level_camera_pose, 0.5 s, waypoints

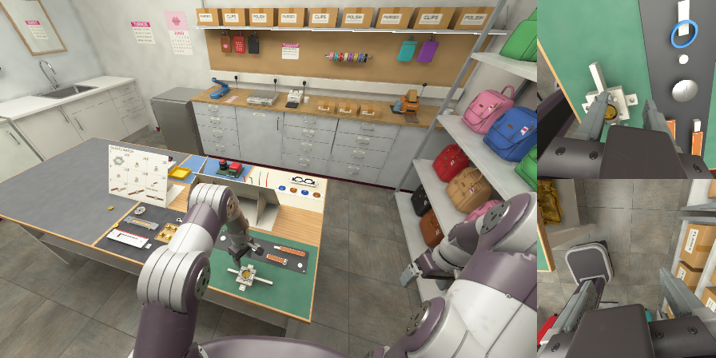R 458 621 263, 0 100 0, 100 0 -7, 94. L -108 808 440, 0 100 -1, 65 1 76, 52. Base. Camera 874, 0 64 77, 100 0 0
R615655316500600500600500493094 L473702360500600499565501576052 B500500500

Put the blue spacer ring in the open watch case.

R614655316500600500600500493094 L464705388501600500565500576052
